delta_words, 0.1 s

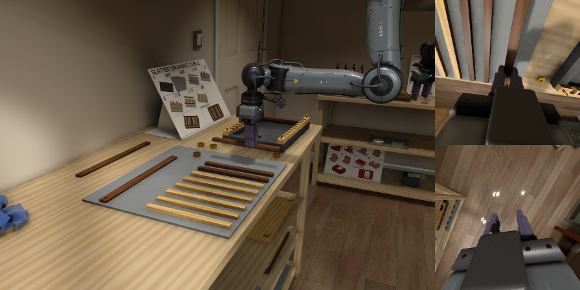R 857 325 1601, 9 94 34, 96 -18 22, 40. L 107 383 1144, 0 100 0, 42 0 91, 16. Base. Camera 469, 0 32 95, 100 0 0

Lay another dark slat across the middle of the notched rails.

R right 0 L right 14 up 13 away 38 tipaway 0 close 5
